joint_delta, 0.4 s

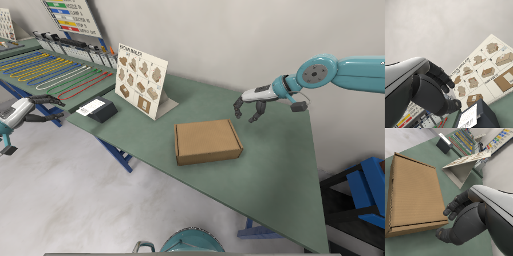R joints 128 54 -123 108 109 -40 -12, 516 -196 969, 0 0 -100, 57 82 0, 30, tips 15 24 124, 21 69 125, 4 69 125. L joints 13 59 13 72 140 -48 -83, 558 524 969, 71 -33 -61, -56 26 -79, 26, tips 15 -26 124, 21 -67 125, 4 -67 125. Torso joints 249. Base. Head 0 49. Camera 170 0 1301, 66 0 -75, 0 -100 0

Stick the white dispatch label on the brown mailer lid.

R502505499504499499499501t500500500i500501500 L490501507510501504502501t500501500i500500500m500500500 B537558479
